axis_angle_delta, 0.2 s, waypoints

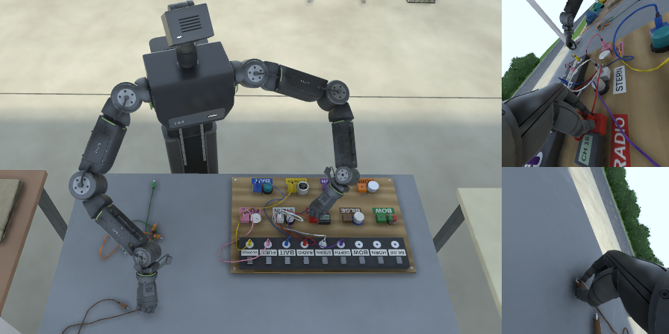R 590 -302 12, 0 -31 -95, 100 0 0, 4, tips 12 27 103, 13 52 104, 5 36 58, -8 33 52, -18 33 47. L 444 346 52, 1 -8 -100, -34 94 -8, 1, tips 12 -30 104, 13 -50 106, 6 -38 53, -8 -36 47, -18 -35 43. Base. Camera 1162 -169 1436, -57 21 -79, 31 95 3

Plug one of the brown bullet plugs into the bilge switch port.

right position: 0.0 0.0 -0.1; rotation: -0.04 1.00 -0.02 0.2; gripper: 0.5; thumb: 0.1 0.2 0.0; index: 0.0 0.0 0.0; middle: 0.0 0.0 0.1; ring: 0.0 0.1 0.0; little: 0.0 0.1 0.0
left position: 0.0 0.0 0.0; gripper: 0.0; thumb: 0.1 -1.0 -0.3; index: 0.2 1.0 -0.4; middle: 0.0 0.0 0.1; ring: 0.0 0.0 0.0; little: 0.0 0.0 0.0
